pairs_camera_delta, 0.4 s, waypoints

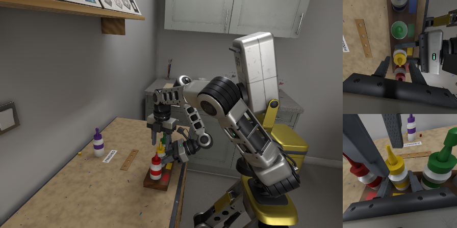R -47 194 864, -91 39 15, -2 -41 91, 43. L -45 125 833, -6 91 40, 91 22 -35, 51. Base. Camera 1481, 6 -91 -40

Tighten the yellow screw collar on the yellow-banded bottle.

R: position x=+0 y=+0 z=+0 rotation rx=+0.0 ry=+0.1 rz=-0.1 grip=-4 | L: position x=-1 y=+17 z=+9 rotation rx=+2.3 ry=-35.6 rz=-15.8 | base forward=+0 left=+0 turn_left=+0.0
